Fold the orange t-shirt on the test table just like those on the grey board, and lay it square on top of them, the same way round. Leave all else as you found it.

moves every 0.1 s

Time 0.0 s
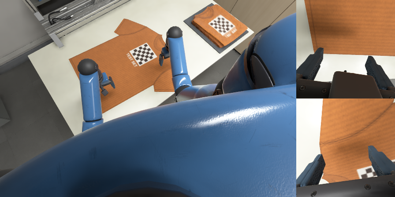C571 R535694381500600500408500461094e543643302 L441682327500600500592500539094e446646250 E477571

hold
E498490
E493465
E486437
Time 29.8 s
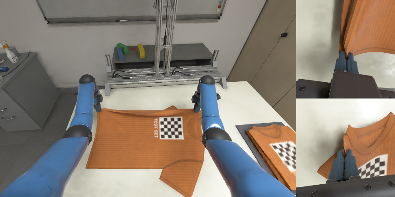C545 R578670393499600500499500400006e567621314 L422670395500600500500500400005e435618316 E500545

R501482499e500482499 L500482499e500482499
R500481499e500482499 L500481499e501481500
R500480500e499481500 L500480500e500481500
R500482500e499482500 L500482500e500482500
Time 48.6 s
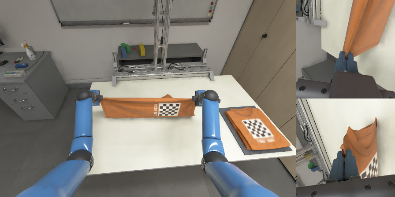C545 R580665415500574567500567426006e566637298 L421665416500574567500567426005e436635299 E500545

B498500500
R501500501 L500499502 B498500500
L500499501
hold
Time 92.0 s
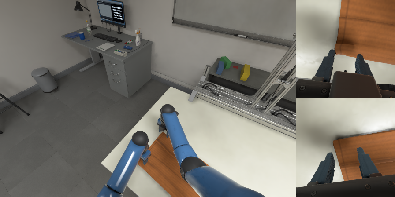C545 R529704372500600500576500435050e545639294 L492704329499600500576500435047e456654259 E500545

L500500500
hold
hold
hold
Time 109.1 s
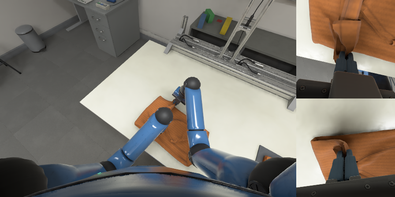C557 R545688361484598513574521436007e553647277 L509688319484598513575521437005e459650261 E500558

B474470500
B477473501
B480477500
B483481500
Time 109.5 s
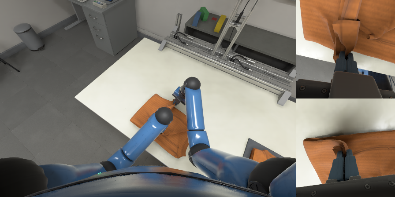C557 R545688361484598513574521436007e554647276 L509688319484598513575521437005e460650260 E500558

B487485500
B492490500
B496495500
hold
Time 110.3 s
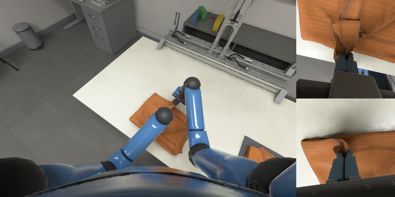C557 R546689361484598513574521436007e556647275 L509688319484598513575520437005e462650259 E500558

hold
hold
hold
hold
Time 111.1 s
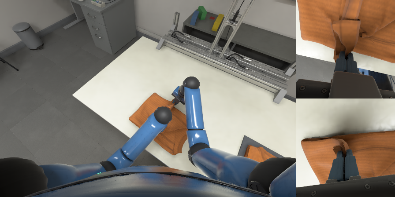C557 R544689362484598513574521436007e555647275 L508688320484598513575520437005e461650259 E500558

R495500502 L495500502 B497494500
R493500503 L493500503 B496493500
R492499504 L492500504 B496492500
R491499505 L491500504 B496491500
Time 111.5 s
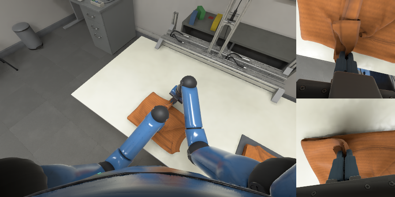C557 R541688363484598513574521436007e554646277 L505688321484598513575520437005e459650259 E500558

R491500505 L491500505 B495490500
R490500505 L490499506 B494490500
R488499506 L488499506 B494489500
R488499507 L488499505 B493488500
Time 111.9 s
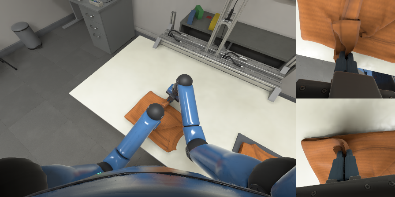C557 R536688366484598513574521436007e552645280 L500688324484598513575520437005e458650259 E500558

R488499507 L488500506 B493487500
R487499506 L487500507 B493486500
R487500507 L486500507 B493486500
R486500508 L486500507 B492486500
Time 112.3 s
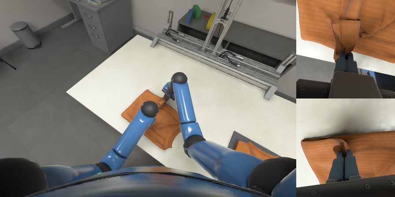C557 R530689369484598513574521436007e550644283 L494688327484598513575520437005e456651258 E500558

R486499507 L486499507 B492486500
R486499507 L485499507 B492486500
R485500507 L486500507 B493486500
R486499507 L486500508 B493486500
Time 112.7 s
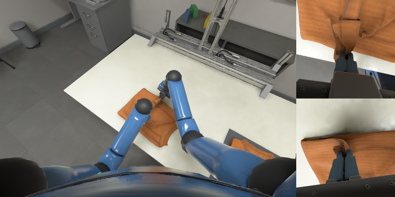C557 R524689373484598513574521436007e547642287 L487688331484598513575520437005e455651258 E500558

R487499508 L486499508 B493486500
R487500507 L487499507 B492486500
R487499507 L487500506 B493487500
R487499506 L488500506 B493488500
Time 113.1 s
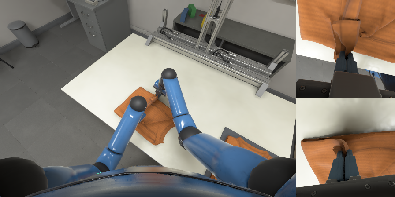C557 R518688376484598513574521436007e545640291 L481688334484598513575520437005e453651258 E500558

R488499506 L488500506 B494488500
R489500505 L489499506 B494489501
R490500505 L490499505 B495490501
R491500505 L491500505 B495491500
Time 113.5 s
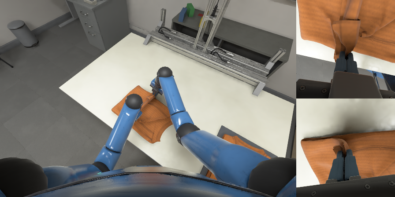C557 R513688378484598513574521436007e543638293 L477688336484598513575520437005e453651259 E500558

R492499504 L492500504 B495492500
R493500503 L493499504 B496493500
R494499503 L494499503 B497494500
R495499503 L495500502 B498495500
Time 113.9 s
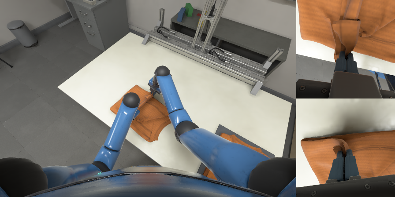C557 R510688380484598513574521436007e541636295 L474688338484598513575520437005e453651259 E500558

R496500502 L496500502 B498496500
R497500501 B499497500
L499500500
L499500500
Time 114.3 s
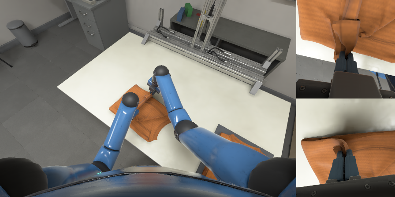C557 R509688380484598513574521436007e541636296 L473688338484598513575521437005e453651259 E500558

R500500500
hold
hold
hold
R503502497 L503502497
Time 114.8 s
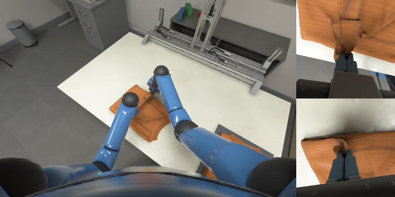C557 R509688380484598513574521436007e541636296 L473688338484598513575520437005e453651259 E500558

R506504494 L506504494
R508505493501500501500 L508505493501500501500
R509505493 L509505492
R510506492 L509507491
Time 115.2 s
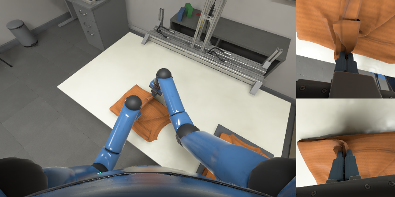C557 R513691377483598514574522437007e543638292 L476690336483598514575522437005e453651257 E500558

R510506492 L510508491
R511508490501500501500 L511508491501501500500
R511509490 L511508490501501501500
R512509489 L511509489
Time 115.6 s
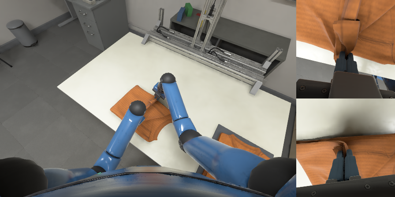C557 R517694373482597515574523437007e546642287 L481694331482597515574523436005e452651254 E500558

R513509489 L512509489501500500500
R512510489501501501500 L512510489501500500500
R512510490 L512510489
R512510490 L512510489
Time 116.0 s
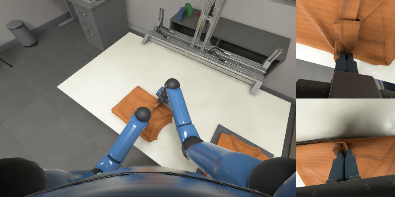C557 R523699369481597516573525436007e549645281 L486698327482597516574524437005e452652252 E500558

R512509489 L512510489
R511509489 L511510490
R510509491 L510509490
R510509491 L510509491
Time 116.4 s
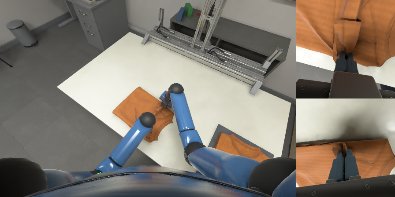C557 R528703364481597516573525437007e551647276 L491703322482597516574524437005e451652251 E500558

R509508492 L509508492
R508508492 L508507492
R507507493 L507507493
R504503497
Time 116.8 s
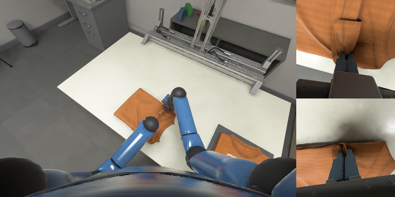C557 R531707361481597516573525437007e552648272 L495707319482597516574524437005e451652250 E500558

R502501499 L501501499
hold
hold
R501499498500500499500 L501500498
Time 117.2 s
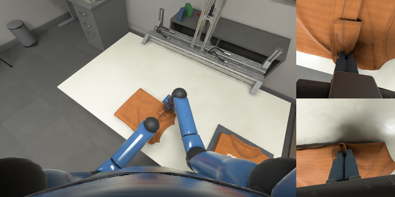C557 R532707360481597516573525436007e553648272 L495707318482597516574524437005e452652250 E500558

R503499496499500499500 L502500497
R505500495499500499500 L502500496499500500500
R506500495 L503500496499500499500
R506500494499499499500 L504500496499500499500
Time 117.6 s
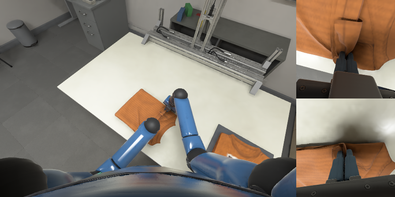C557 R534707358483597515574523436007e553649270 L496707317483597515574523437005e451652250 E500558

R506500494 L503500496499500499500
R505500495499500499500 L502500496499500499500
R504500496 L502500497
R503500497500500499500 L502500498499500500500
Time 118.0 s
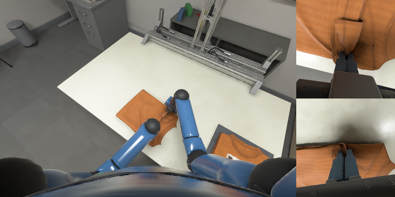C557 R536707356484598514574521436007e553649269 L497707315484598514574521436005e451652250 E500558

hold
R500500500 L500500500
hold
R500500500499500500512 L500500500500500499514
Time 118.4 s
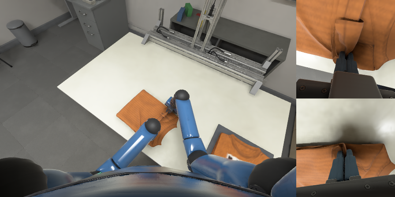C557 R536707356484598514574521436007e553649268 L498707315484598513574521436005e451652250 E500558

R500499500498500499500 L500499500499500498500
R500498501498501497531 L499498500498500497533
R499497501497501496500 L498497501498500496500
R498496502497500497529 L498496502497500496536
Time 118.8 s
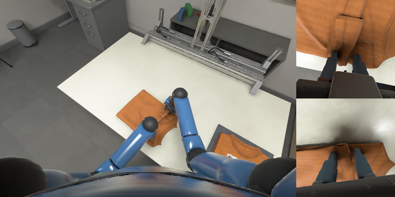C557 R536706356489599510575515435045e553648271 L497706316489599510575515436042e451652250 E500558

R497496503497500497500 L497497503497500497500
R497498502497500497500 L498498502497500497500
L499499501
hold
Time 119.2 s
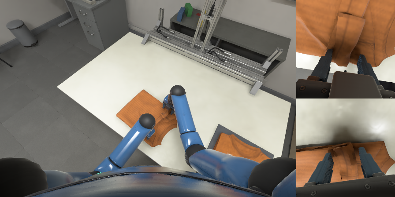C557 R535705357492599507575511435056e552647274 L496705316492599507575510435056e451652250 E500558

hold
hold
hold
R497500501498500497500 L498500503498500497500
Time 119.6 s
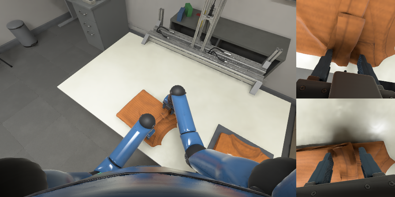C557 R535705357492600506575510435056e551647274 L496705316493600507575510435056e451652250 E500558

R494500502496500495500 L497500505496500495500
R492500502494499493500 L498500506495500494500
R493500502494499492500 L498500506494500493500
R495500501494500492500 L499501505493500492500
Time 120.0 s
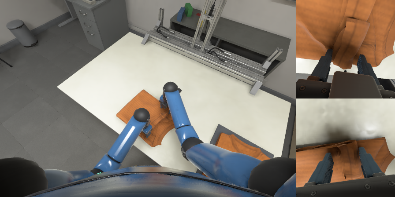C557 R532706358503600498576496435056e548645280 L495706319503600498576496435056e452652252 E500558

R497501499493500492500 L500502503493500492500
R498503499493500493500 L501503501494500493500
R500504499495500494500 L502504500495500494500
R503503497 L504503498
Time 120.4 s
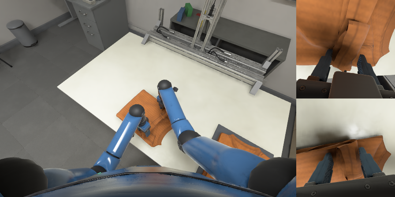C557 R532707357513598489575483436056e545641287 L496707320513599489575483436056e452651254 E500558

R505501494499500499500 L505501495499500499500
R506500494 L506500493
R506500494 L506499494
R506499494 L506500494
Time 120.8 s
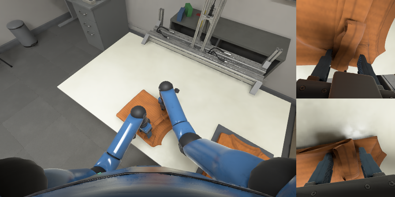C557 R534707355514598489575482436056e546643285 L498707317513599489575483436056e452651254 E500558

R506499495 L506500494
R506500495 L506500495
R506500494 L506500495
R507500494 L506500494
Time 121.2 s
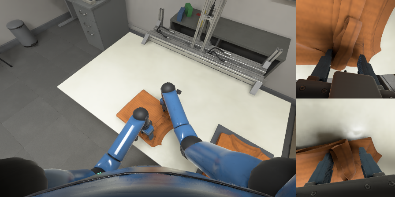C557 R537707352514598489575482436056e547644282 L501707315513599489575483436056e452651253 E500558

R507500494 L506499494
R506500495 L507499495
R506499495 L507500495
R506500494 L506500495
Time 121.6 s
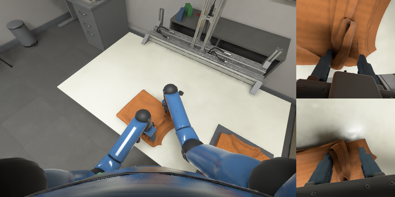C557 R540707350514598489575482436056e548645279 L504707312513599489575483436056e452652252 E500558

R505500495 L505500495
R503499497 L503500496
hold
L500499500
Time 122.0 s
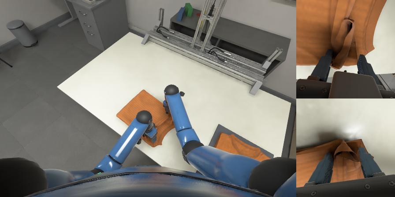C557 R541707349514598489575482436056e549646278 L505707311513599489575483436056e452652252 E500558

R500500500
hold
hold
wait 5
R502500498500500500503 L502500498500500500503
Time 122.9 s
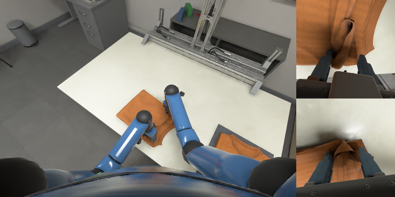C557 R541707349514598488575482436056e549646277 L505707311513598489575483436056e452652252 E500558

R504499497500500500507 L505500497500500500507
R505499496 L506499496
R506500495500500500512 L506499495499500499505
R506500494 L506499495
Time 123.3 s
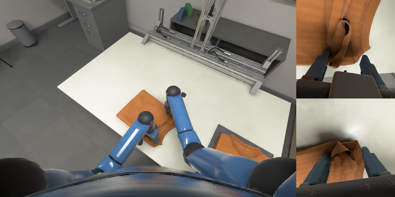C557 R543707347514598488575482436068e550647275 L508707309514598488575482436069e452652252 E500558

R506499495499501499506 L506500495500500500505
R507499494 L507499495500500500500
R507499494 L507499494
R508500493 L508500493499500499500
